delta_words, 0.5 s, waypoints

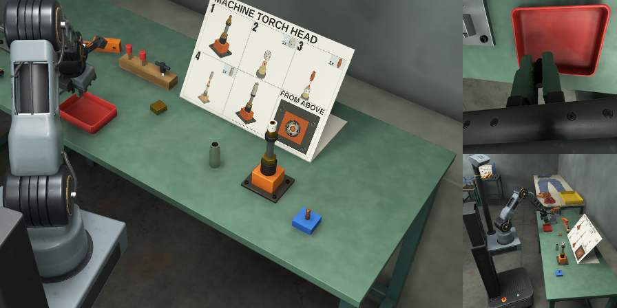R -359 1161 1389, -2 94 34, 89 17 -43, 10. Base. Camera 1261, 2 71 71, 100 -3 0

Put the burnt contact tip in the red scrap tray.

R right 4 down 21 away 4 tipaway 0 close 10 B500500500
